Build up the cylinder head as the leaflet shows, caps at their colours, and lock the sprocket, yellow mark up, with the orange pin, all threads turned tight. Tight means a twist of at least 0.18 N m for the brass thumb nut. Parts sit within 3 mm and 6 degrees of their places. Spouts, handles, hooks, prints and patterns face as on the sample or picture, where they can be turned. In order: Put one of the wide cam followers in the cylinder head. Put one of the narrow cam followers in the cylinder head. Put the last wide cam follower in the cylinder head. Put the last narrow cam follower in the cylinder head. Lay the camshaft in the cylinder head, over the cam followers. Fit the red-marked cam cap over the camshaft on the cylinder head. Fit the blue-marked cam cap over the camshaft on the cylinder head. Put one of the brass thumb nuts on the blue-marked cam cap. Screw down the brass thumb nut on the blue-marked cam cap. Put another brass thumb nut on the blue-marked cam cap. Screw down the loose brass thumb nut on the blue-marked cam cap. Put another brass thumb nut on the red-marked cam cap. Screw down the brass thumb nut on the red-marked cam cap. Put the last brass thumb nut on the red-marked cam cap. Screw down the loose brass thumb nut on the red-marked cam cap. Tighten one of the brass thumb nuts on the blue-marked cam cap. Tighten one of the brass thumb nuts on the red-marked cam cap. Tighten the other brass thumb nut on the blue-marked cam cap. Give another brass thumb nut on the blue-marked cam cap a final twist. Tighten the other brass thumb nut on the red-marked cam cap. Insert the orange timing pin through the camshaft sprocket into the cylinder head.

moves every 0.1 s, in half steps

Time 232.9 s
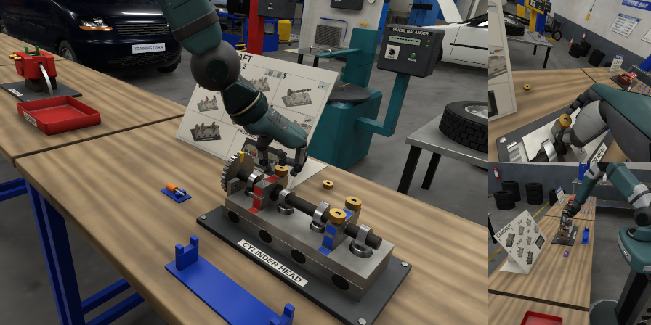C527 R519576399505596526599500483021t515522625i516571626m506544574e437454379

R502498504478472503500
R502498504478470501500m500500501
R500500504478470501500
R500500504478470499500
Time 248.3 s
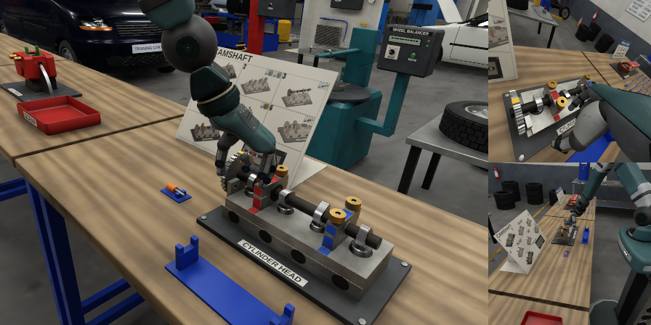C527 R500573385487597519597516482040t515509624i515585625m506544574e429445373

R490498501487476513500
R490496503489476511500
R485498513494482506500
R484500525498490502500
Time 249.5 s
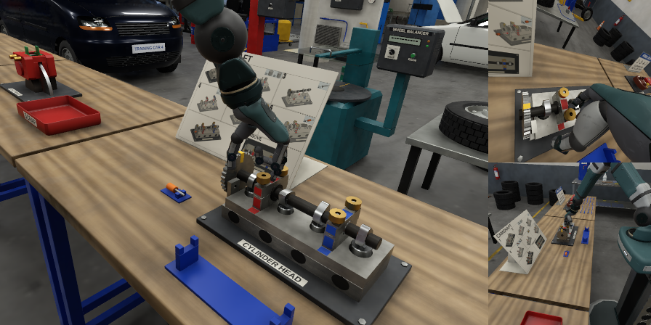C527 R504573390478597507597523499042t515509624i516589625m506544574e432448376

R469500460500508500500
R456502469500506500500i499493500
R458502493500500500500i500491500
R473500518500496500500i500493500
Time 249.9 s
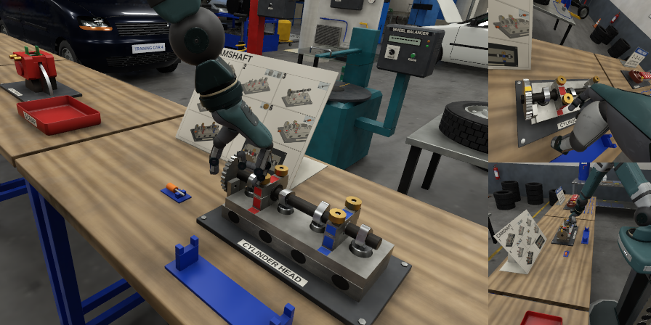C527 R497573386478597508597522497039t515509624i515583625m506544574e429444374

R497500538500492502500i500499500
R517500545500490502500i500501500
R533500542500492500500i501505500
R542502531i501509501
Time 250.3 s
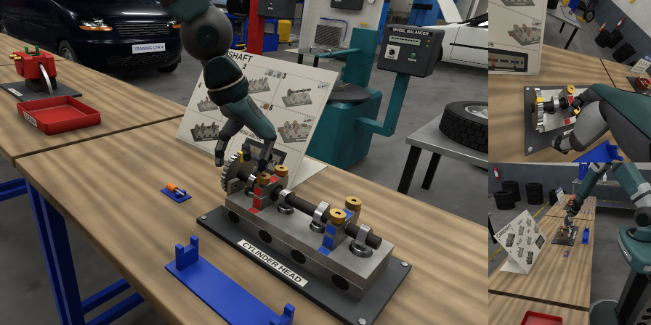C527 R500573394477597507597523502037t515510624i516579625m506544574e430446377

R540502507500500500500i500510501
R525500482500504500500i500504500
R502498464500508500500i500499500
R483500455500510500500
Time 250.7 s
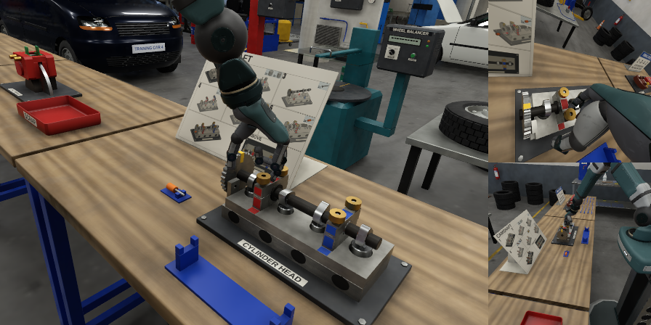C527 R504573390477597508597523498042t515509624i516589625m506544574e432448376

R469500460500508500500i499497500
R458500469i499493500
R458502493500500500500i500490500
R473500518500496500500i500494500
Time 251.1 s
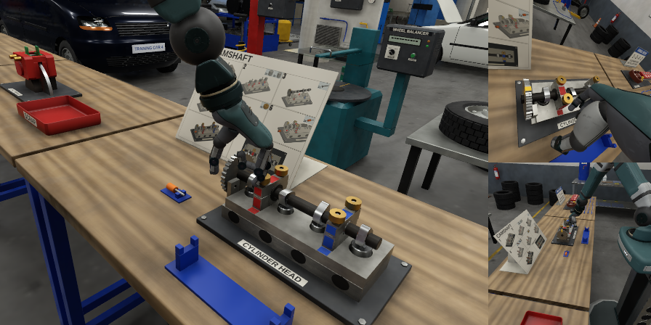C527 R497573386478597508597523496040t515509624i515584625m506544574e429444374

R497500538500492500500i500499500
R517500545500490500500i500502500
R531500542500492500500
R542502531i501508500
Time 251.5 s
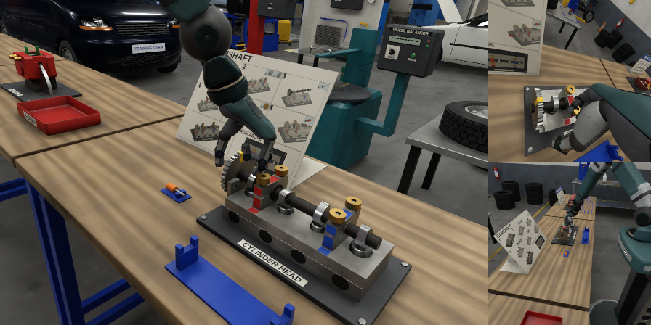C527 R499573393477597507597523501036t515509624i515578625m506544574e430446377

R540502507i500509500
R525502482500504500500i500504500
R502498464500508500500i499500500
R485498455500510500500i500498500
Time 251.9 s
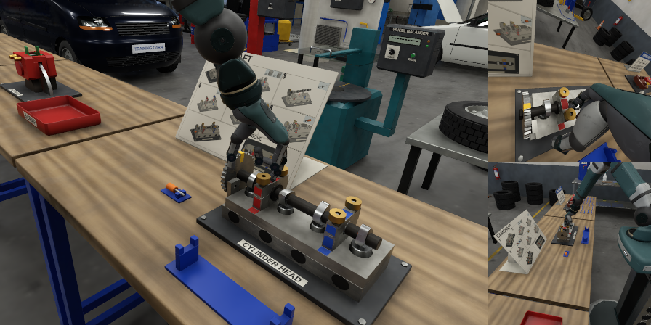C527 R504573390477597508597523498042t515509624i516589625m506544574e432448376

R469500458500508500500
R458502469i500493500
R458500493i500491501
R473500520500496500500
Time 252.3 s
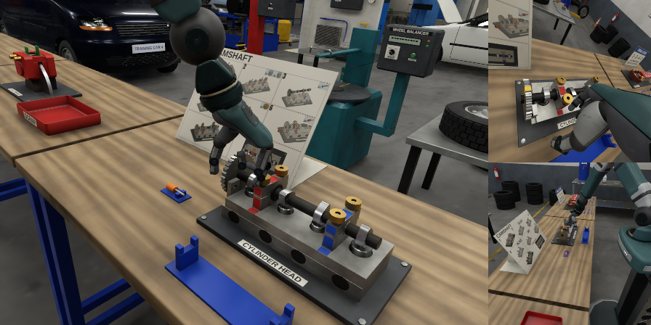C527 R497573386478597508597523496039t515509624i515583625m506544574e429445374

R495502538500492500500i500499500
R517500545500490500500i500501500
R533500542500492500500i501505500
R542502533500494500500i500508500
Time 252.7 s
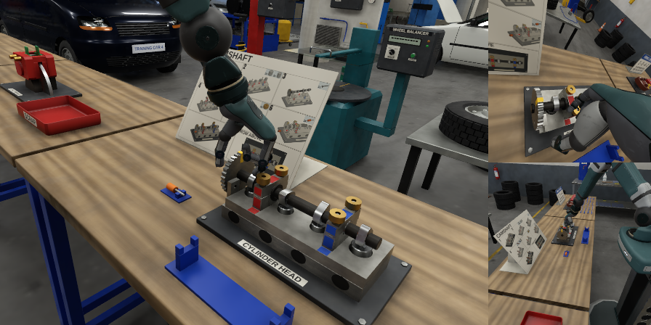C527 R500573394477597507597523502038t515510624i516580626m506544574e430446377

R529502518i500509500
Ri500503500
R500498502i500499500
R500498502500500500500
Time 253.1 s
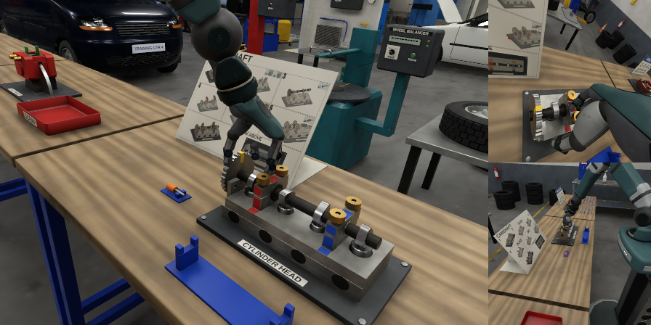C527 R503573396477597507597523503040t515509624i515586625m506544574e432448378

R502500500
hold
hold
hold
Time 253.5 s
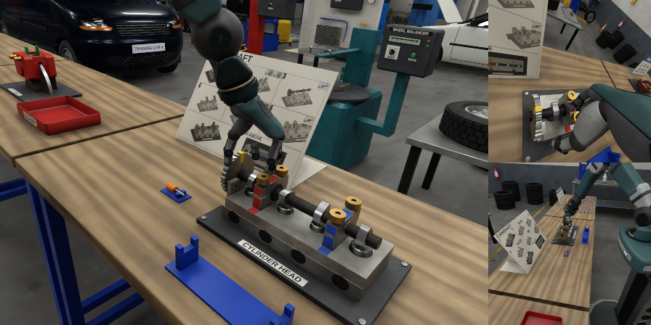C527 R503573396477597507597523503040t515509624i515584625m506544574e432448378

R509500489500502500500
R516500475500506500500
R503500460500508500500
R485500453500510500500
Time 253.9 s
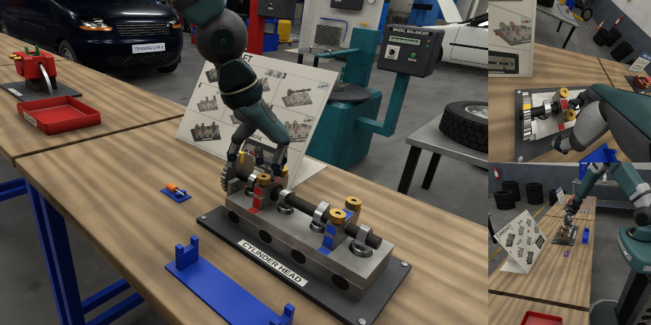C527 R504573390478597508597523498042t515509624i516588625m506544574e432448376

R467500458500508500500
R456502469i499494500
R458502493i500491500
R473500520500496500500i500495500
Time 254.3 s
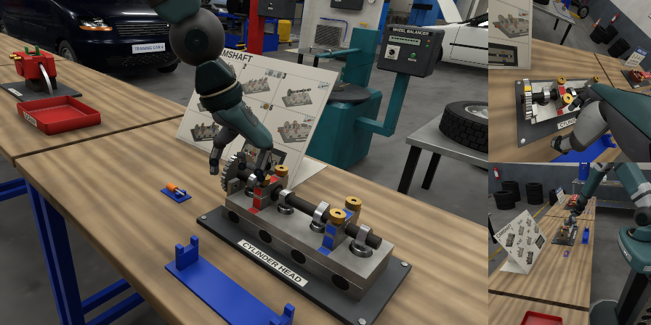C527 R497573386478597508597522496039t515509624i515583625m506544574e429445374

R495500538500492502500i500499500
R517500545500490502500i500501500
R533500542500492500500i501504500
R542502531i501508501
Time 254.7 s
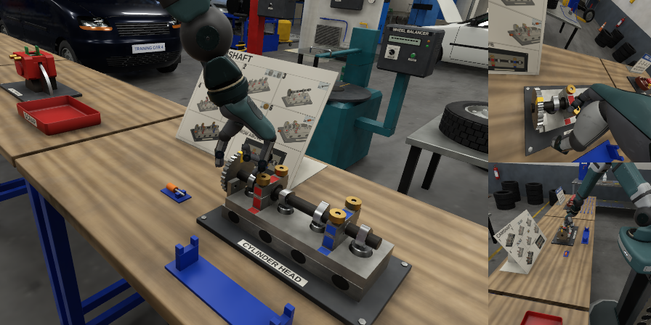C527 R500573394477597507597523502037t515510624i516580625m506544574e430446377

R540502507500500500500i500509501
R525500482500504500500i500503500
R502498464500508500500i500499500
R483500455500510500500
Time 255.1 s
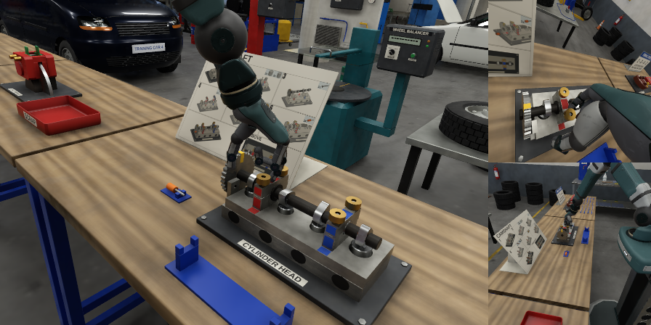C527 R504573390477597508597523498042t515509624i516589625m506544574e432448376

R469500458500508500500i499497500
R458502469i499493500
R458502493500500500500i500490500
R473500518500496500500i500495500
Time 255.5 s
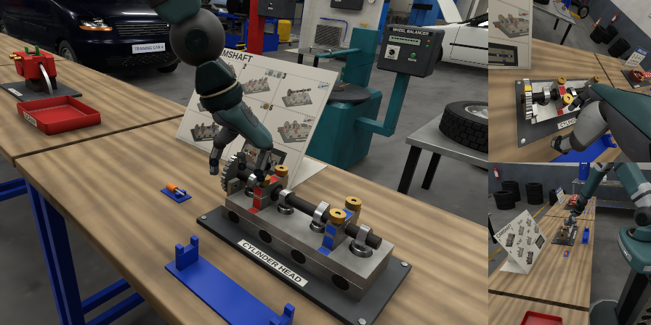C527 R497573386478597508597522496039t515509624i515583625m506544574e429445374

R495500538500492500500i500499500
R517500545500490502500i500502500
R533500542500492500500
R544502531500496500500i501507500
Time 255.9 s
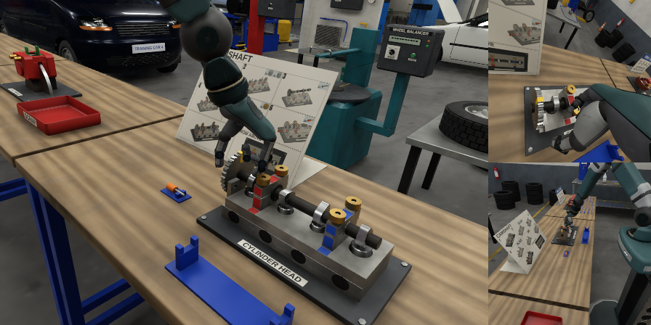C527 R500573394477597507597523502037t515510624i515580625m506544574e430446377

R540502507500500500500i500509500
R525500482500504500500i500504500
R502498464500508500500i499500500
R483500455500510500500i500498500
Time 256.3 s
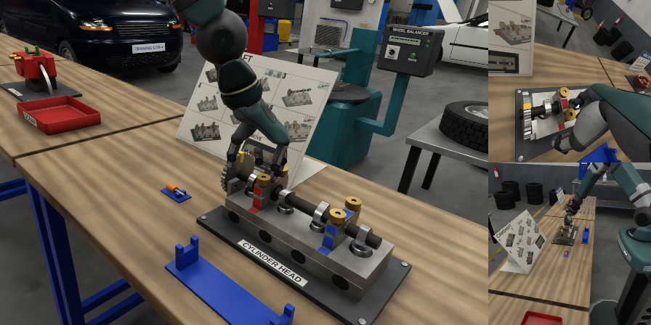C527 R504573390477597508597523498042t515509624i516589625m506544574e432448376

R469500458500508500500
R458500469i500493500
R458500493500500500500i500491501
R473500518500496500500
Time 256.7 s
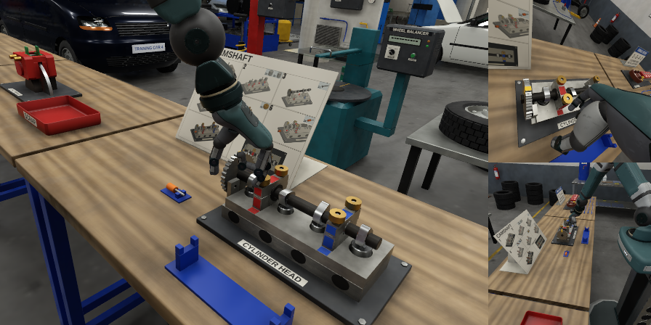C527 R497573386478597508597522496039t515509624i515583625m506544574e429445374

R497502538500492500500i500499500
R517500545500490500500i500501500
R531500542500492500500i501505500
R542502531i501508500
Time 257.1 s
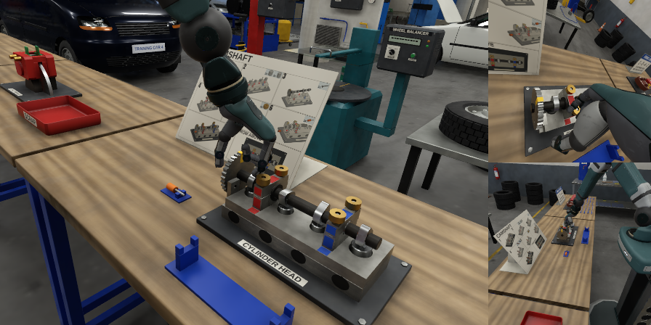C527 R500573394477597507597523502038t515510624i516581626m506544574e430446377

R540502507i500509500
R525500482500504500500
R502498464500508500500i499500500
R483500455500510500500
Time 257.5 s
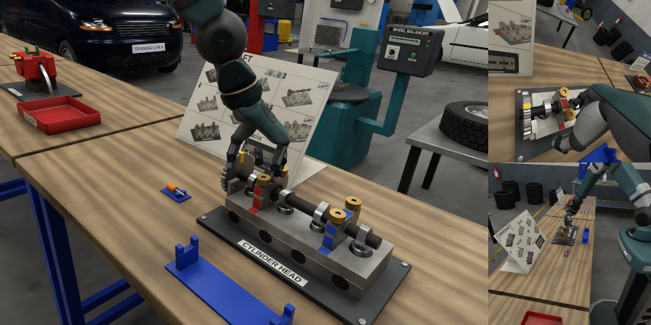C527 R504573390477597508597523498042t515509624i516589625m506544574e432448376

R469500460500508500500i500497500
R458500467i500492500
R467500482500502500500i501490501
Ri500495500
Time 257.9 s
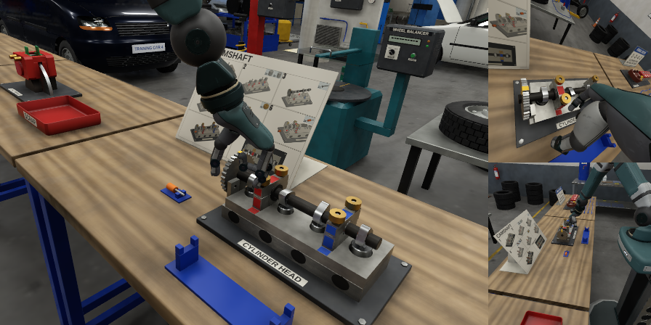C527 R498573385478597508597522495039t515509624i515583625m506544574e430445373

Ri499500500
Ri500502500
R498500502
R489500511500498500500
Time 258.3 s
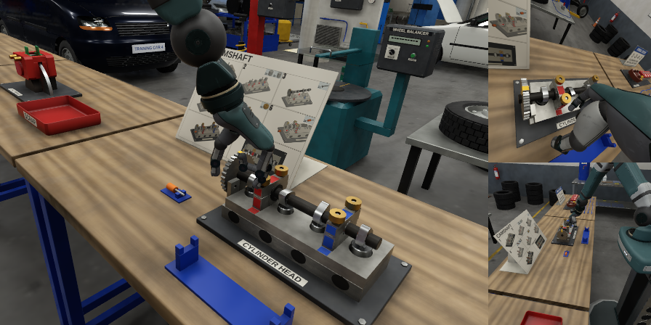C527 R498573385478597509597523495039t515510624i515584625m506544574e430445373

R486500523500494500500
R497500538500492500500
R515500547500490500500
R533500544500492500500
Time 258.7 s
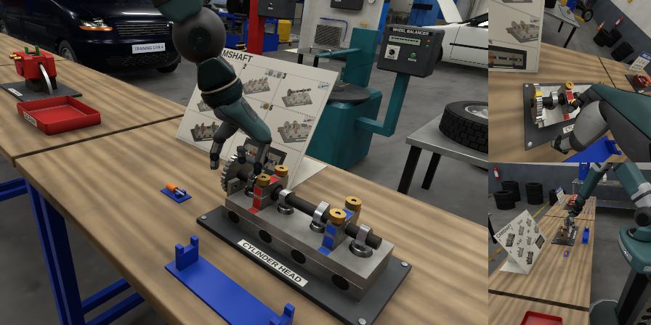C527 R498573392477597507597523501037t515510624i515579625m506544574e429445376

R544502535500494500500t500506500i501495500
R535502516496488498500t500512500i500495500
R518502503492480493500i500495500
R510502499491476491500t500504500i500495500
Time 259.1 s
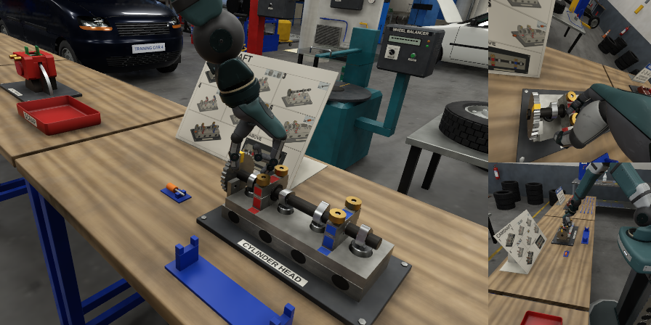C527 R504574395480598501597520511025t515520624i516575626m506544574e432448378

R508502499489476489500t500503500
R510504497489476489500
R508504495489476489500t501511498i501489498m500500498
R508502497489476489500t500503499i500495499m500499500
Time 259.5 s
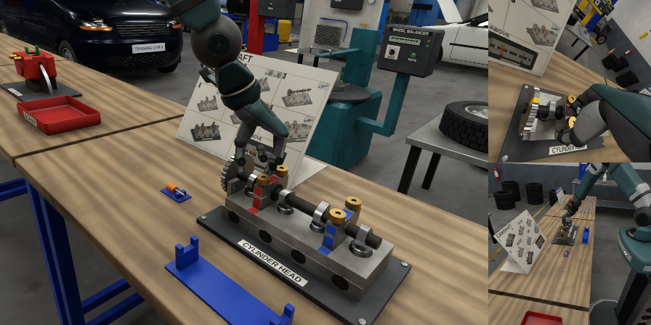C527 R506574394487599491596515525020t516522624i516570625m506544574e433449378

R508502497489476487500t500510498i500490498m500500498
R506504496489476487500t499496501i499505501m500500501
R504504496489478487500i499506501
R502502496487478485500
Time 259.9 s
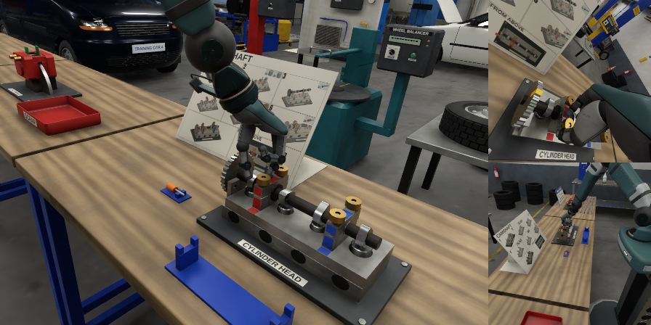C527 R508575393500598480590508542018t515524624i515570625m506544574e433449379

R502502494487478485500
R500502494487478483500
R500502494487478483500
R498502494485478481500
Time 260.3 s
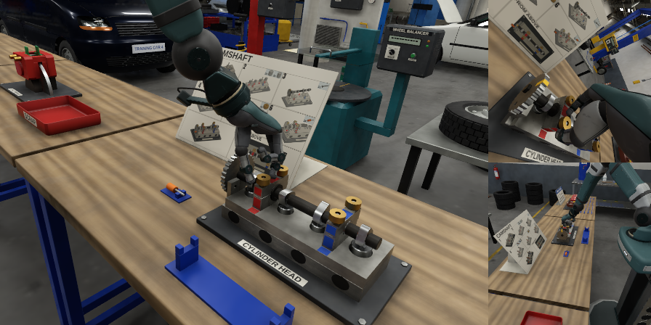C527 R509575391514595473584503554020t515522624i515571625m506544574e433449379

R498504494487480481500
R498504496491488489500
hold
R500500500500500500500
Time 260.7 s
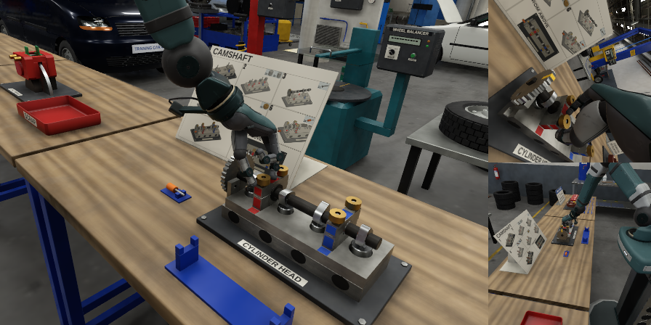C527 R509576390525592468579500562020t515522624i515571625m506544574e433449379

Rt500506500i500495500
hold
Rt500506500i500495500
Rt500505500i500495500
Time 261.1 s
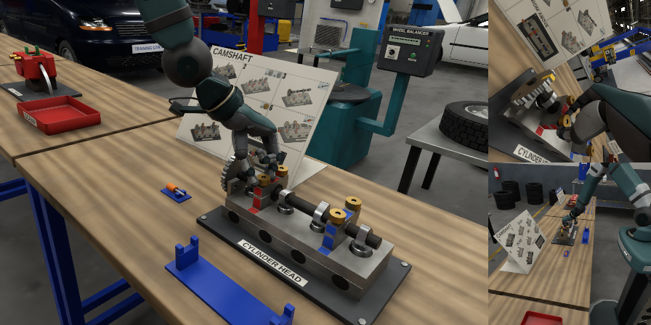C527 R509576390525592468579500561012t515528625i515567626m506544574e433449379

Rt500502500i500495500
Rt501505499i501494499
Rt502517494i503483494m500500497
Rt503528489i505473489
R500500500502502500500t503530488i505472488m500500497
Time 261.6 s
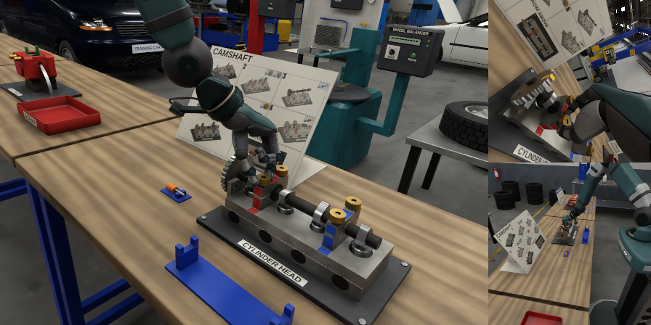C527 R509576390525592468579500561009t516530624i518564625m506544572e433449379

R502500498508510505500t502530488i502472488m500500497
R504500498515520511500t502529488m500500497
R509496491519528513500m500500497
R509496491521530511500m500500497
